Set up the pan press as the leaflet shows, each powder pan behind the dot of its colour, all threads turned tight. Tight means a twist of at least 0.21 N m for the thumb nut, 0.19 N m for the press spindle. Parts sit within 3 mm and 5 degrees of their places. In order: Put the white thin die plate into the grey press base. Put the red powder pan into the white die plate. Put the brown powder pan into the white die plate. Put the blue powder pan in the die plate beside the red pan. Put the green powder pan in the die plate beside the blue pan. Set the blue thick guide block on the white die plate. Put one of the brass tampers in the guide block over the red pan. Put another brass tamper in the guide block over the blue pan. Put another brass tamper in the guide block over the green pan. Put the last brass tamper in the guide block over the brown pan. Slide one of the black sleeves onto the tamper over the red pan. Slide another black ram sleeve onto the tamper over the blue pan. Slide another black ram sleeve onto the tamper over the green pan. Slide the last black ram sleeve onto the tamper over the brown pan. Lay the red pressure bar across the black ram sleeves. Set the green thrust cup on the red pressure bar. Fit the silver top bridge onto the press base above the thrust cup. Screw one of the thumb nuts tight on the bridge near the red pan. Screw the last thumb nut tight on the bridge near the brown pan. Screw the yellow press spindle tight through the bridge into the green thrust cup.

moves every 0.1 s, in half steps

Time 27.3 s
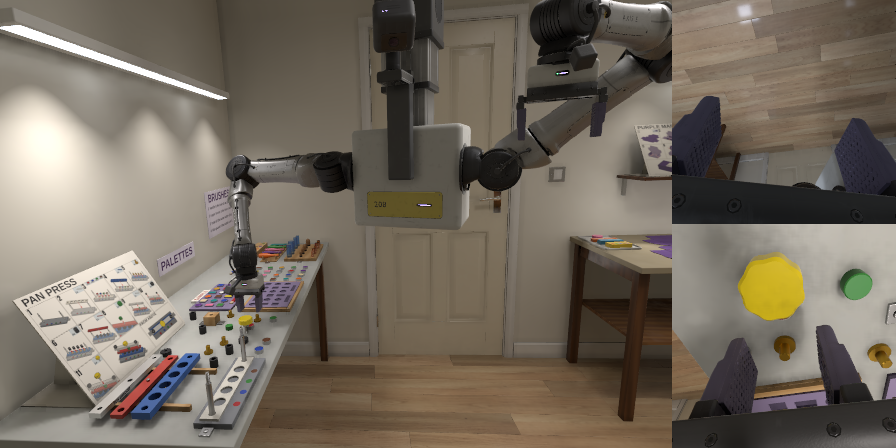C511 R424624537500600500401500513051e417515589 L590500408500600500411500545094e663459445

hold
hold
R500514500500502500488
R500530500
R502544501
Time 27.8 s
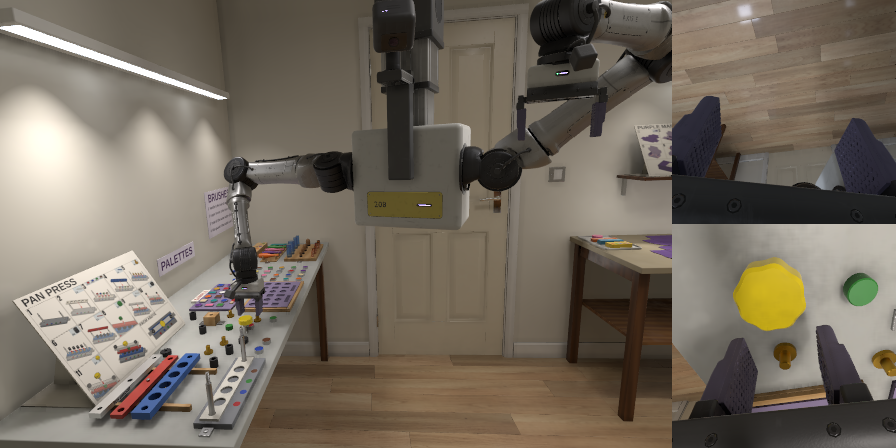C511 R424628536500600500401500514051e416517587 L590500408500600500411500545094e663459445

R502548501
R500544500
R500532500
R500516500
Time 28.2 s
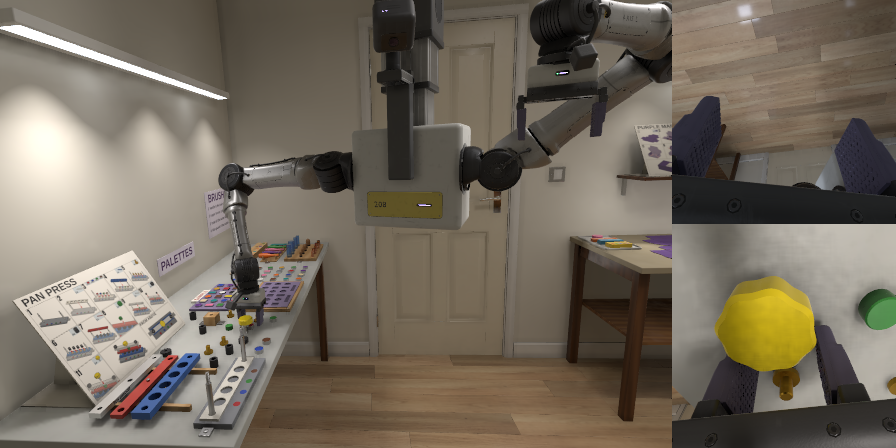C511 R424636537500600500401500514048e412521580 L590500408500600500411500545094e663459445

hold
hold
R500500500
hold
hold
R500500500500500500484
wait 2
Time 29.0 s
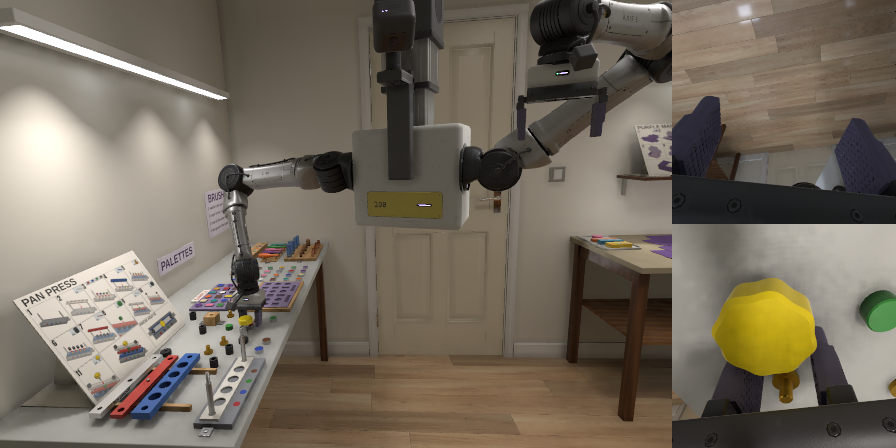C511 R424637537500600500401500514039e412522579 L590500408500600500411500545094e663459445

hold
hold
hold
R499494502
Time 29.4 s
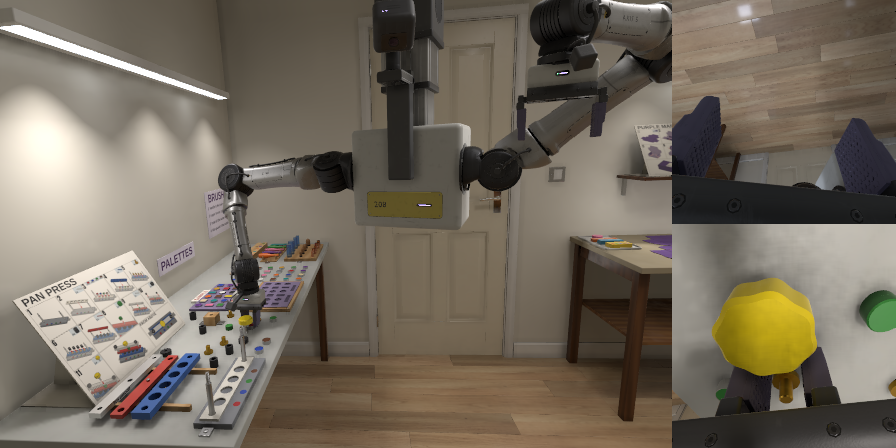C511 R424637537500600500401500514025e412522579 L590500408500600500411500545094e663459445

R500486508
R499478512
R499470516
R499462516
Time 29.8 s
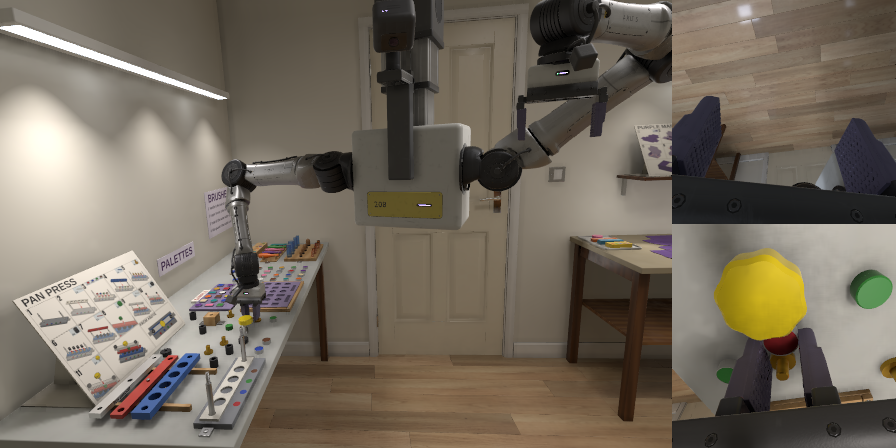C511 R424631539500600500401500514025e414518584 L590500408500600500411500545094e663459445

R499454516
R500450508
R501450498500498500500
R501450475500494500500
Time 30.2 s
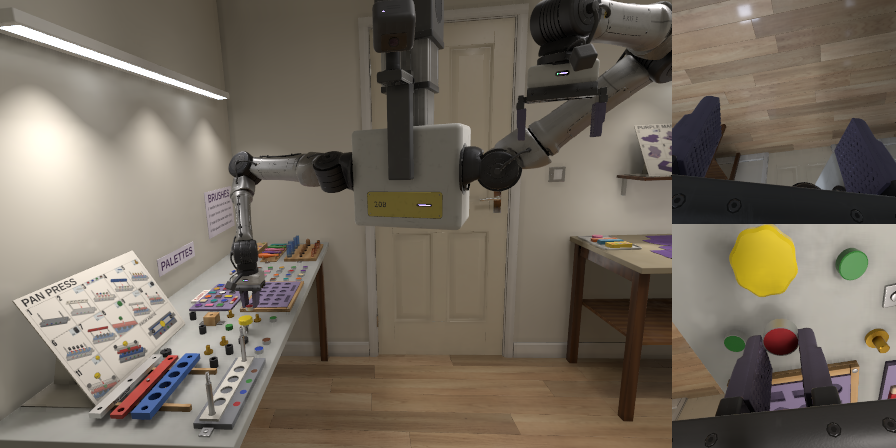C511 R424622541500600500401500514025e419512592 L590500408500600500411500545094e663459445

R501450444500488500500
R501454417500484500500
R503462401500482500500
R502468397500480500500
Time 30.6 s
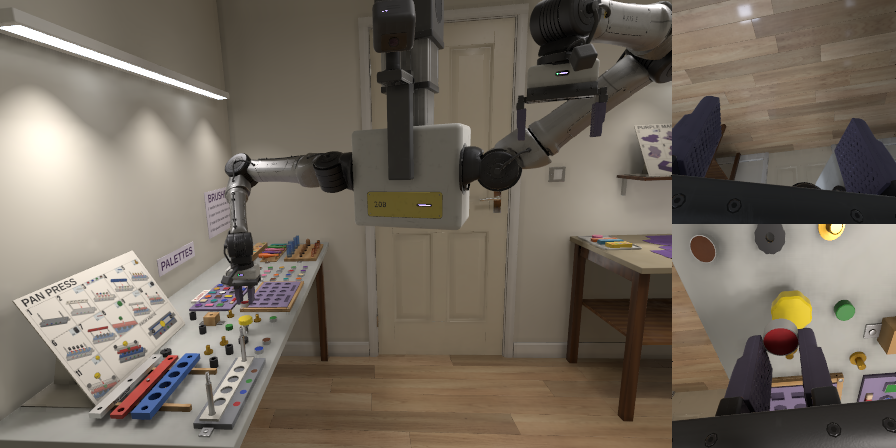C511 R424612522500600500400500501025e416514588 L590500408500600500411500545094e663459445

R503476395500478500500
R502480392500478500500
R504482393500476500500
R503484395500476500500
